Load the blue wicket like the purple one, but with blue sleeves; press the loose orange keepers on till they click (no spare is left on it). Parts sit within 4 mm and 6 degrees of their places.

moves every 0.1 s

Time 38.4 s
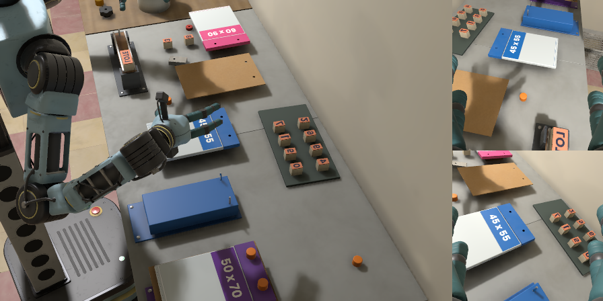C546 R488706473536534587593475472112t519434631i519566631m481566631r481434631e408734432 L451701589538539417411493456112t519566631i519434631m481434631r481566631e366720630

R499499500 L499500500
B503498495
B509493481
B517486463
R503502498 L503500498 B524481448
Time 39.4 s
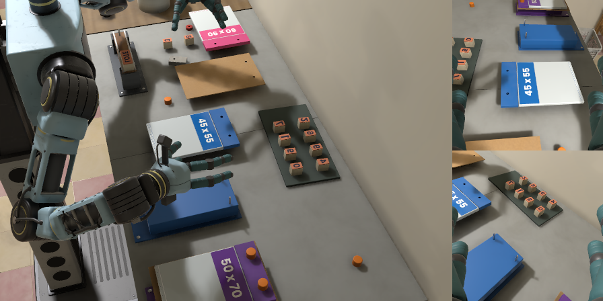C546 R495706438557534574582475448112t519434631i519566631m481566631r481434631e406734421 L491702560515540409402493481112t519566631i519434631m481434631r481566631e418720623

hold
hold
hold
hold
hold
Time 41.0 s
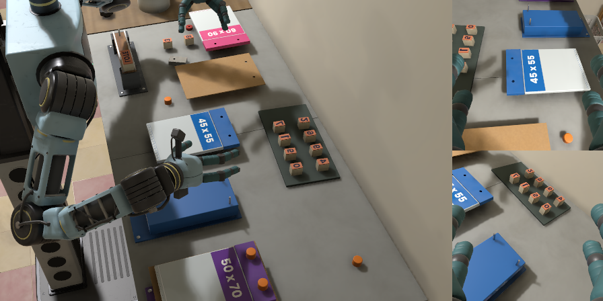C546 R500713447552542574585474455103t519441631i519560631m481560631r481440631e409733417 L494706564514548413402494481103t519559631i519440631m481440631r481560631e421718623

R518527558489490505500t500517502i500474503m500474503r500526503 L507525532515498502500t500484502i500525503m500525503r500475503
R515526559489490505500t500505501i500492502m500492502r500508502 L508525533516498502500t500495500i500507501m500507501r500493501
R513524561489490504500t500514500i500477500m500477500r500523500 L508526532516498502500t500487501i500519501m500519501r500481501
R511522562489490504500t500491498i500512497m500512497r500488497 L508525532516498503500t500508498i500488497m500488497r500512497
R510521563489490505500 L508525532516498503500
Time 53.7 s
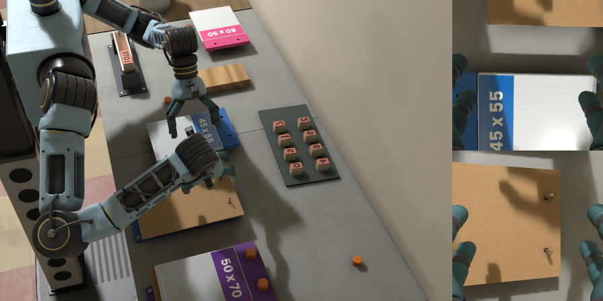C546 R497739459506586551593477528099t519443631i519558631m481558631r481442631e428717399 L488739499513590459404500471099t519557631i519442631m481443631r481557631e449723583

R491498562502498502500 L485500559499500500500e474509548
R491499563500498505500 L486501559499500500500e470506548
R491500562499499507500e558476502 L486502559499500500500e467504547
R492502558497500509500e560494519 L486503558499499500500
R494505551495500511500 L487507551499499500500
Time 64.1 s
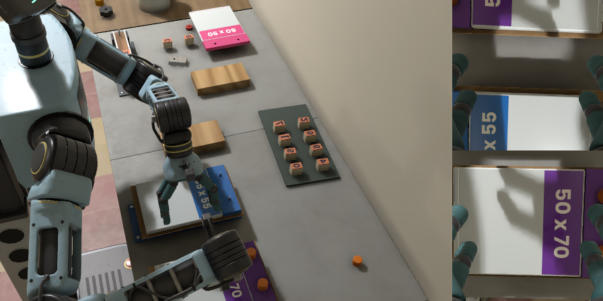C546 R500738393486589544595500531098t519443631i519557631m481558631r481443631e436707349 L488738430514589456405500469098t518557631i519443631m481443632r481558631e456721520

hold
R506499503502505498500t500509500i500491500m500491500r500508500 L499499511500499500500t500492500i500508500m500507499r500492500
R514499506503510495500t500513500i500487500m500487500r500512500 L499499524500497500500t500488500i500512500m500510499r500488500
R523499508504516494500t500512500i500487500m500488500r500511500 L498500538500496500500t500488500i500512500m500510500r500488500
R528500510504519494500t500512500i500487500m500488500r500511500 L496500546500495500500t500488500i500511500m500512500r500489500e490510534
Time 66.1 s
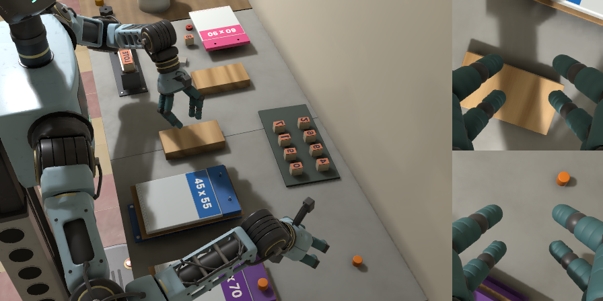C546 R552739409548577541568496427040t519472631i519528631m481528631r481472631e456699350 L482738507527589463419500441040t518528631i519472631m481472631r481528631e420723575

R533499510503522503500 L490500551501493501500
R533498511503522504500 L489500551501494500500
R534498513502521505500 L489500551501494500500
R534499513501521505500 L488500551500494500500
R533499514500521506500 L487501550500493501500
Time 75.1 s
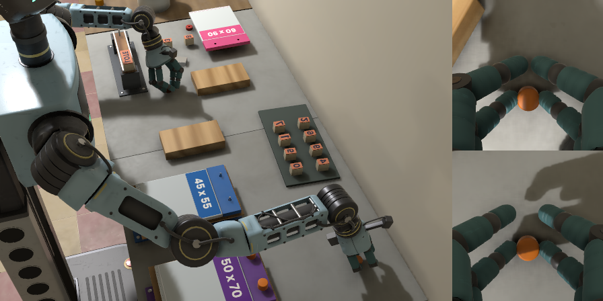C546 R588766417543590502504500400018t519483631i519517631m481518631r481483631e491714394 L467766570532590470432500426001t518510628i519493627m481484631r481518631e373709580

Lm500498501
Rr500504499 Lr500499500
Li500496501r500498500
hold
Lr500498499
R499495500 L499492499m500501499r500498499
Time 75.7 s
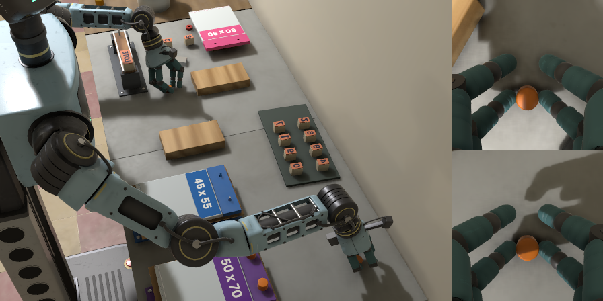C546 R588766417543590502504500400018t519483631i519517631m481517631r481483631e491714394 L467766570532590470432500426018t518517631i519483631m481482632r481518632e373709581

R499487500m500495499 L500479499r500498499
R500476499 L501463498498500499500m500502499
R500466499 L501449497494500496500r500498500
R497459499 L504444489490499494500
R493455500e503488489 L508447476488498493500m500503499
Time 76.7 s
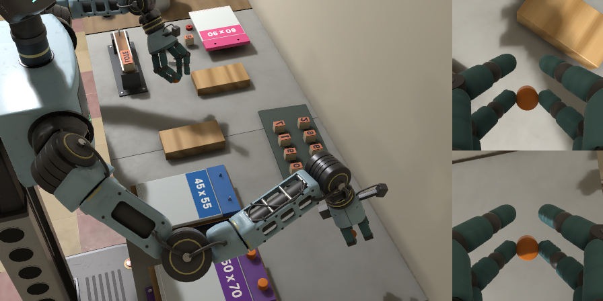C546 R578740418544590504512499401018t519483631i519517631m481517631r481483631e488710382 L476739548544579457437493423018t518517631i519483631m481482631r481518632e377707583

R455493502501487501500 L522499439496495499500e539480521
R454498502501488501500m500496499 L520500441497495500500e545507509
R453500502501488501500 L521500441499495500500m500504499e551539492
R452501502500488501500 L522499438500495500500e559556478
R452500502500488501500 L523498436501496501500e567555468
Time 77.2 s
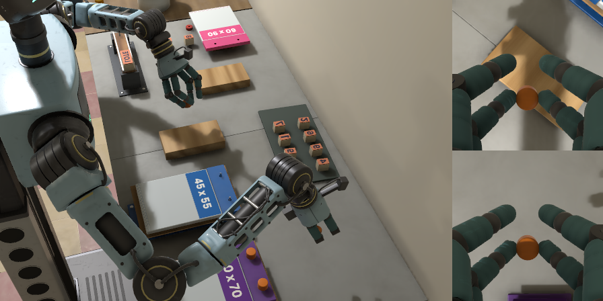C546 R561738419543590512528499404018t519483631i519517631m481517631r481483631e477711368 L484739524546578458442490419018t518517631i519483631m481482632r481517631e397713585

R453501502500488501500 L523498436502496502500r500497498e571547461
R455500502500488501500e476483472 L523498436504496503500e573536455
R460500502501490502500m500495498e480481476 L522498436505495503500e572525450
R469500502501492502500 L521497436506495504500e570515446
R479500501501495501500r500505498 L520499437507495504500m500504498e564507443
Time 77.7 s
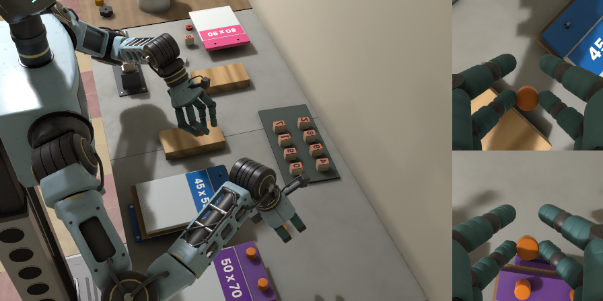C546 R541738420539590519544499410018t519483631i519517631m481517631r481483631e467704356 L495739494545583466449492414018t518517631i519483631m481482631r481517631e428729565

R488500501 L520503439507496505500e560496446
L517509447508496505500e551485458
L511516462508498505500m500504499r500496500e539480474
L506518480507499504500e524483487
L502513492
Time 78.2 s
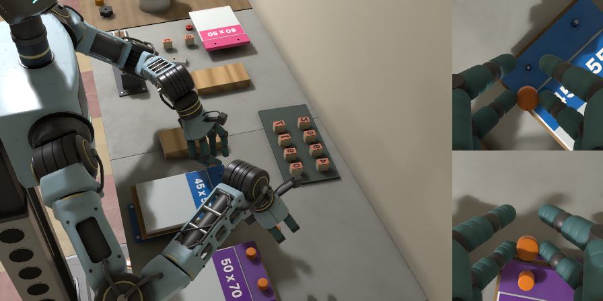C546 R538738420539590520546500411018t519483631i519517631m481517631r481483631e465702355 L502743473540589479454499411018t518517631i519483631m481483631r481518631e448724548

hold
L499501501500500500500
hold
Lr500495499
hold
Lr500495498
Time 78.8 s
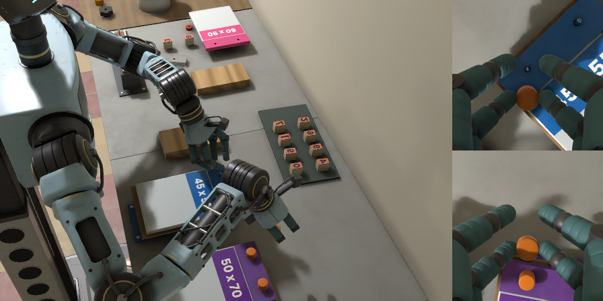C546 R538738420539590520546500411018t519483631i519517631m481517631r481483631e465702355 L502745473539590480454500411018t518517631i519483631m481483631r481517632e449723548

Rr500505499
hold
hold
hold
L506500498
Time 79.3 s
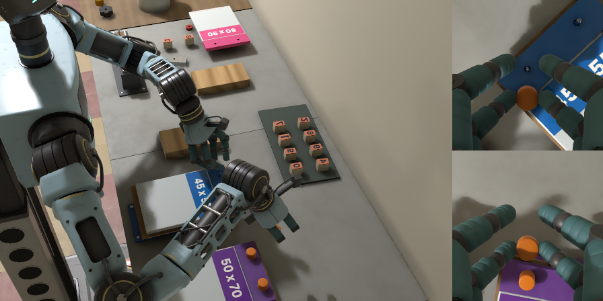C546 R538738420539590520546500411018t519483631i519517631m481517631r481483631e465702355 L502745473539590480454500411018t518517631i519483631m481483631r481517631e449723548

L512501494
R499499501 L515502492
L513503493m500505499
L508506496
Rr500506498 L503508499
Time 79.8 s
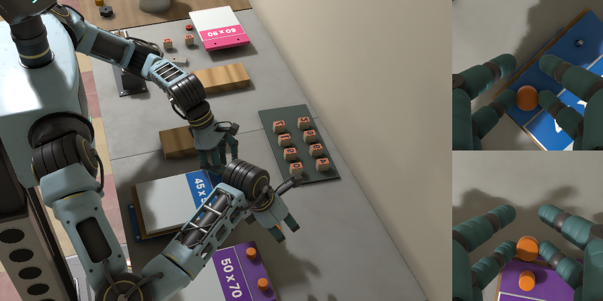C546 R538738420539590520546500411018t519483631i519517631m481517631r481483631e465703355 L508747470539590480454500411018t518517631i519483631m481483631r481517631e452722544

R498499501m500496499 L500509500
L499509501
L499508500
Rr500505498 L499507501t500505500i500495500m500500499r500501499
Lm500499499
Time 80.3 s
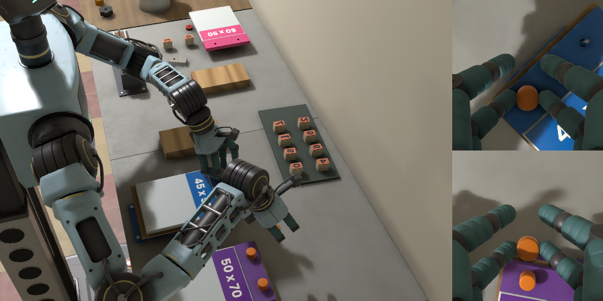C546 R538738421539590520546500411018t519483631i519517631m481517631r481483631e465703355 L508750470539590480454500411023t518520631i519481631m481482631r481518631e451723545

L499502501m500499499r500502499
Rm500495499 Lm500498499r500502499
Lm500497500r500502500
Lr500502501
Lm500498501
hold
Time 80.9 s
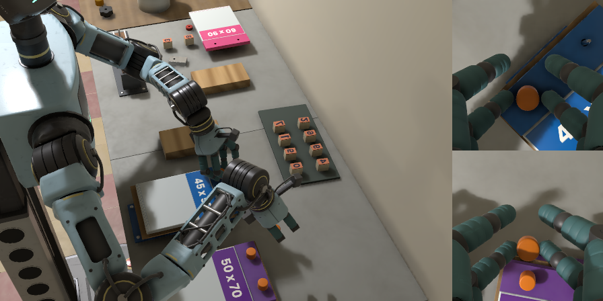C546 R538738421539590520546500411018t519483631i519517631m481517631r481483631e465703355 L508751470539590480454500411028t518522631i519478631m481479631r481521631e450723545

hold
Rm500495498r500504499 L498494500
L498489500t500495500i500505500m500505500r500495500
L498486500
Rm500495498 L499488500t500495500i500505500m500505500r500495500
L499492500t500496499i500506498m500506498r500494498
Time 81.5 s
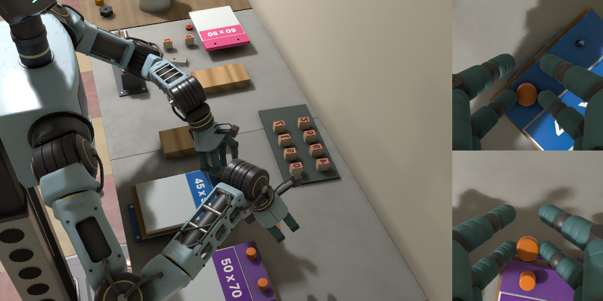C546 R538738421539590520546500411018t519483631i519517631m481517631r481483631e465703355 L508747470539590480454500411019t518517631i519482631m481483631r481517631e452722545

Lt500488495i500519492m500519492r500482492
L499498501t500495499i500507498m500507498r500493498
Lt500491496i500514494m500514494r500486494
Lt500501503i500497504m500497504r500503504
Lt500501503m500498504r500503504
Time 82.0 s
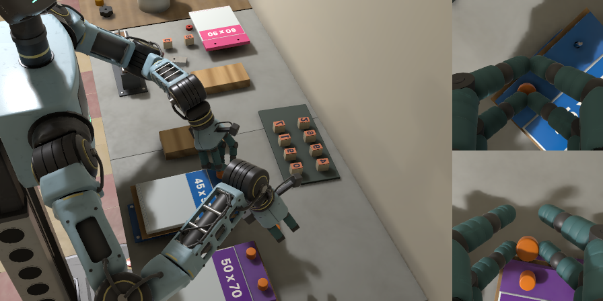C546 R538738421539590520546500411018t519483631i519517631m481517631r481483631e465703355 L508746470539590480454500411000t518509630i519494629m481492629r481508629e452722544

Rm500495499 Lt500500503i500498504m500499503r500501503
Lt500496501i500502502m500503501r500498501
Lt500495500i500504500m500504500r500496500
Lt500491496i500512494m500513494r500488494
L499503500t500477486i500532478m500532478r500468478
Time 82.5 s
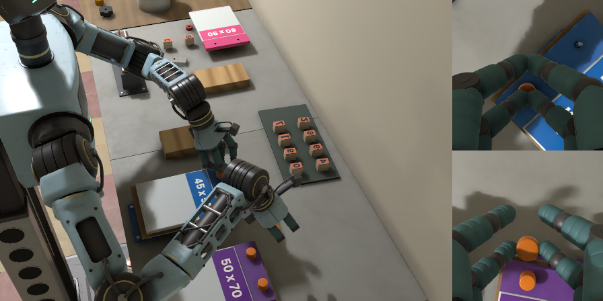C546 R538738421539590520546500411018t519483631i519517631m481517631r481483631e465703355 L508746470539590480454500411000t518505631i519494631m481495631r481506630e452722544

L499508500t500482490i500527484m500527484r500473484
L500511500t500490495i500517491m500516491r500484492
L500511500t500497498i500506497m500506497r500494497
L501513500t500500499i500503498m500502498r500497498
L501515500m500502499r500498499
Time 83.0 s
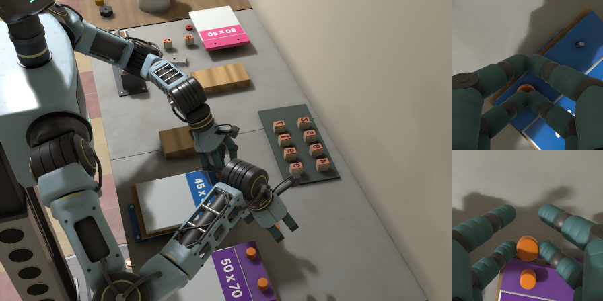C546 R538738421539590520546500411018t519483631i519517631m481517631r481483631e465703355 L508748469539590480454500411000t518507630i519494631m481495629r481506629e452722544

Li500503498
Lm500502500r500499500
Lm500501500
Lr500500501
Lr500500501
Lm500500501r500501501
L499507502
L499501502m500499501r500502501e497503500
L498497502t500501500i500500499m500496502r500505502e498502500
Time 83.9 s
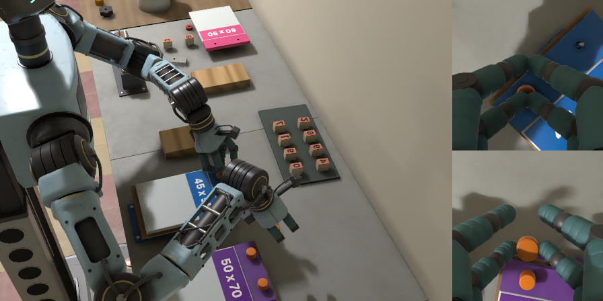C546 R538738420539590520546500411018t519483631i519517631m481517631r481483631e465703355 L508748469539590480454500411000t518507630i519494630m481494628r481506628e452722544

L497494502t500507501i500493501m500488503r500512503
Lt500517501i500483501m500479503r500520503
Lm500483502r500516502
Lt500509500m500490501r500509501
Li500496500m500497500
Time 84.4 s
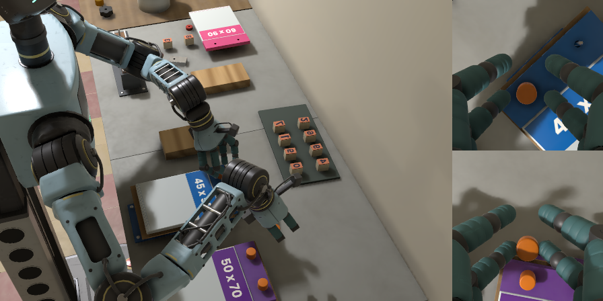C546 R538738421539590520546500411018t519483631i519517631m481517631r481483631e465702355 L508747470539590480454500411029t518523631i519478631m481475631r481524631e451722544

Lm500501500r500500499
L499500501t500499500r500499500
L499505501m500502500
L499510500i500501500r500498500
L500512500
L500509500m500501500
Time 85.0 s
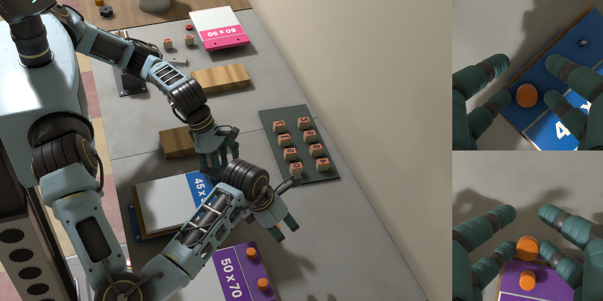C546 R538738421539590520546500411018t519483631i519517631m481517631r481483631e465702355 L508750470539590480454500411029t518522631i519478631m481477631r481523631e451723544

L499505501
Lm500501500
Lm500501500r500499500
L499500500t500495500i500505500m500505500r500495500
Lm500505500
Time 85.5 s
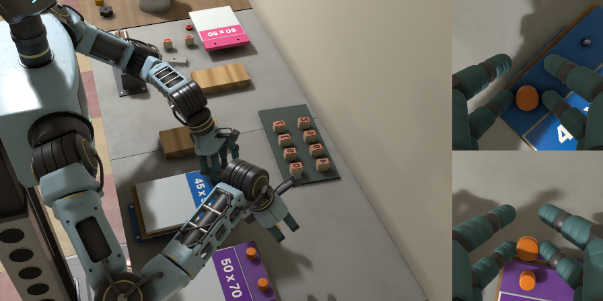C546 R538738421539590520546500411018t519483631i519517631m481517631r481483631e465702355 L508751470539590480454500411024t518520631i519480631m481480631r481521631e450723545

Lt500496500m500505500r500495500
Lt500493497i500511496m500511496r500489496
Lt500486494i500521491m500521491r500480491
L499497501t500501501i500499501m500501500r500500501
L498494501i500492503
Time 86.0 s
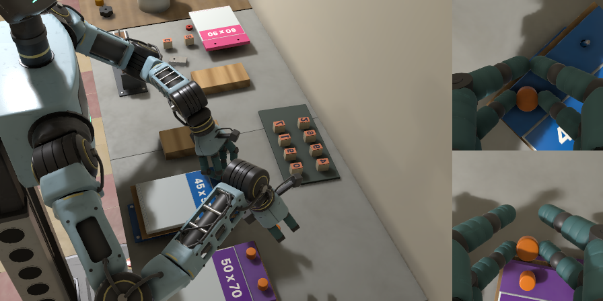C546 R538738421539590520546500411018t519483631i519517631m481517631r481483631e465702355 L508751470539590480454500411005t518512629i519491628m481482631r481518631e450723544

L498487501t500507503r500500501
L498484500
L499487500
hold
Rm500496498 L499497501
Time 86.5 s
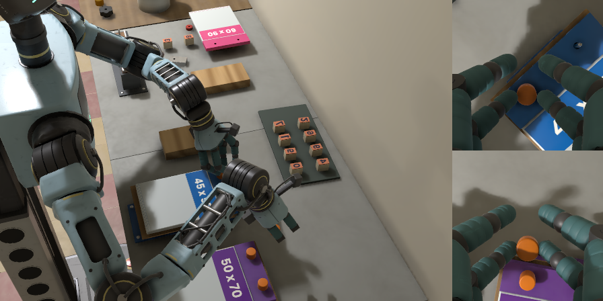C546 R538738421539590520546500411018t519483631i519517631m481517631r481483631e465702355 L508746469539590480454500411017t518516631i519483631m481483631r481517632e452722544

hold
hold
hold
R490500510 L499488502
R480500521 L497478505t500506500i500494500m500495500r500505500
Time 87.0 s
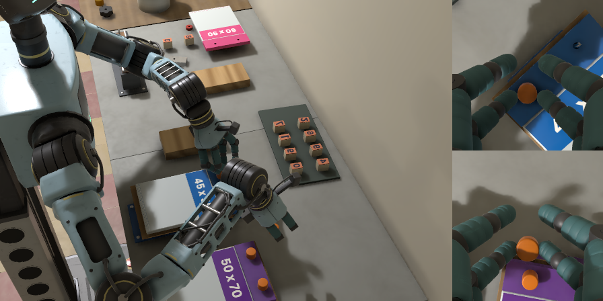C546 R538738421539590520546500411018t519483631i519517631m481517631r481483631e465703355 L508745470539590480454500411017t518516631i519483631m481483631r481517632e452721544

R469499534 L490476519t500515500i500485500m500486500r500514500e497497512
R462498542m500495499 L482483535500500499500e486502527
R457498547 L476491548499500499500i500491500e475505539
R455500549 L474497553499500498500e467504545
R456505547 L474499553e463502546
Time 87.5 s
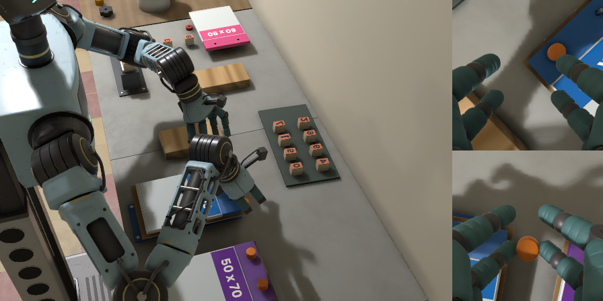C546 R522738439539590520546500411018t519483631i519517631m481517631r481483631e469712362 L501738484540589479454500411046t518531631i519470631m481470631r481530632e446722557

R460510542 L475500551500500499500e461499543
R469517531 L478500542
R479520519 L483500531500500500500
R489516508 L490500518
Rm500495499
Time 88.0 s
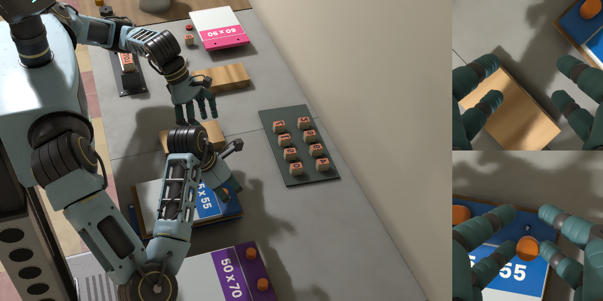C546 R510745452539590520546500411018t519483631i519517631m481517631r481483631e471721371 L493738501542588478454500411046t518531631i519469631m481469631r481531632e432721571

hold
hold
R499500500 L499500500
hold
R500500501
R505500503
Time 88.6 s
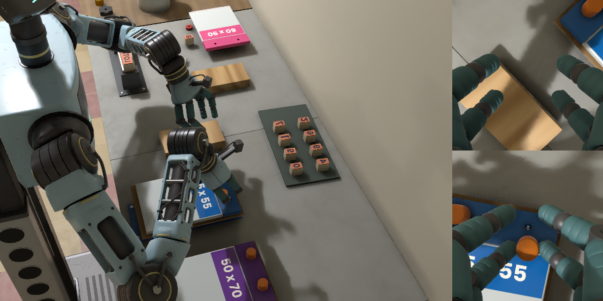C546 R510746452539590520546500411018t519483631i519517631m481517631r481483631e471721371 L493738502541588478454500411046t518531631i519469631m481469631r481531632e432720572

R509501506
R510502506
R508503505
R504504503
R501505501
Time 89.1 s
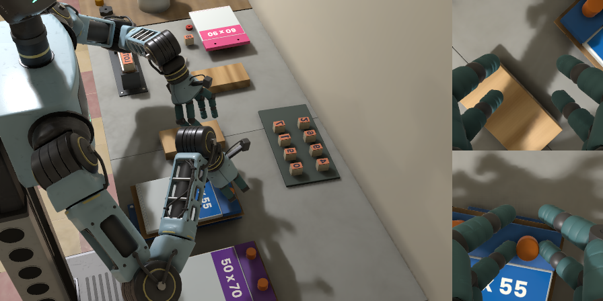C546 R514747454538590520546500411018t519483631i519517631m481517631r481483631e473722373 L493738502541588478454500411046t518531631i519469631m481469631r481531632e432720572

R499507500
R499508500
R499508500m500496499
R499506500t500495500i500505500m500501499r500499499
Rm500502499r500498499
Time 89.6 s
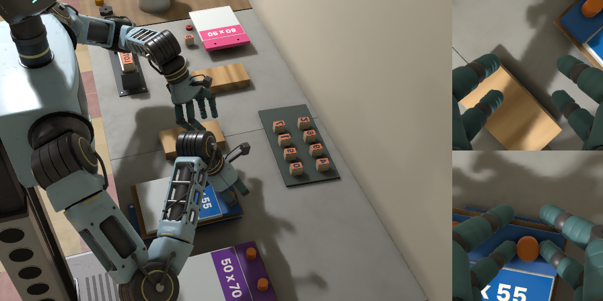C546 R514750454539590520546500411020t519482631i519518631m481518631r481483631e471723373 L493738501541588478454500411046t518531631i519469631m481469631r481531632e432720572

Rm500502499r500498499
R499500500t500499500m500502500r500498500
Rm500502500r500497500
Rm500502501r500498501
Rr500498501
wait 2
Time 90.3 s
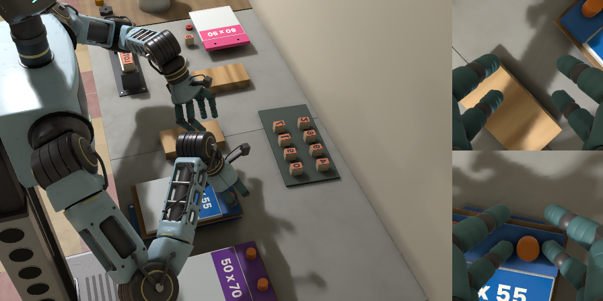C546 R514751454539590520546500411027t519478631i519522631m481521631r481478631e471723373 L493738502541588478454500411046t518531631i519469631m481469631r481531632e432720572

R499494500
R499489500t500505500i500495500m500494500r500505500
R498486500
R498488500t500505500i500495500r500506500
R499492500t500504499i500494498m500494498r500507498
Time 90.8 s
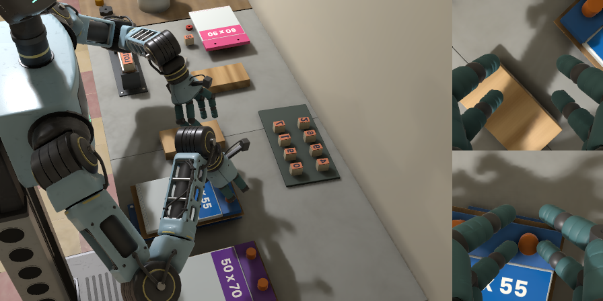C546 R513747454539590520546500411018t519483631i519517631m481516631r481483631e472722373 L493738502541588478454500411046t518531631i519469631m481469631r481531632e432720572

R499496500t500512495i500482492m500482492r500518492
Rt500504499i500494498m500493498r500506498
R499499500t500508497i500487495m500487495r500513495
Rt500499503i500503504m500502504r500497504
Ri500503504m500502503r500498503
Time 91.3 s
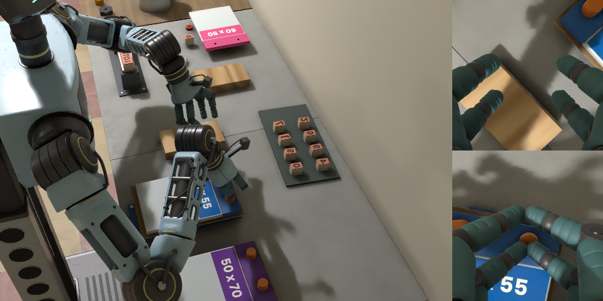C546 R513746454539590520546500411000t519491630i519507629m481507630r481492630e473722374 L493738502541588478454500411046t518531631i519469631m481469631r481531632e432720572

Rt500500502i500502503m500500502r500500502
Rt500504501i500498502m500497501r500503501
Rt500505500i500496500r500504500
R499500500t500503499i500497499m500496499r500503499
R499504500t500517491i500475486m500475485r500525486
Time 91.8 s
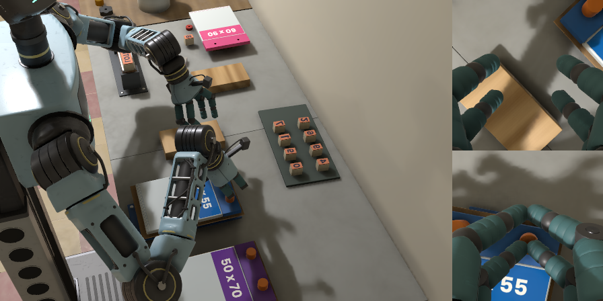C546 R514746454539590520546500411000t519493631i519507631m481506632r481493631e473722374 L493738502541588478454500411046t518531631i519469631m481469631r481531632e432720572

R500508500t500512494i500481490m500481490r500519490
R500510501t500505498i500492496m500492496r500508496
R500511501t500501499i500497498m500496498r500504498
R501514501m500497498r500503498e498500498
R501514501
